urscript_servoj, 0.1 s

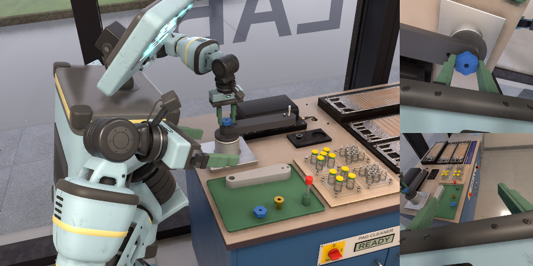R joints 123 133 -21 143 -43 81 21, 135 -365 449, 90 10 -42, 13 -99 4, 110. L joints 120 38 -103 109 101 -83 150, 438 159 158, 0 0 -100, -99 15 0, 38. Torso joints 489. Base. Camera -124 -922 860, 33 78 -52, 91 -42 -5
servoj([2.1543, 2.3169, -0.3667, 2.5039, -0.7502, 1.4089, 0.3630]) # right
rq_move(0) # right
servoj([2.0968, 0.6617, -1.8046, 1.8990, 1.7573, -1.4419, 2.6233]) # left
rq_move(166) # left
set_torso([0.489])
set_base([0.000, 0.000, 0.0000])

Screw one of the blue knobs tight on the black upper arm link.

servoj([2.1545, 2.3170, -0.3649, 2.5025, -0.7492, 1.4095, 0.3627]) # right
servoj([2.0891, 0.6632, -1.7945, 1.9003, 1.7518, -1.4486, 2.2944]) # left
rq_move(189) # left
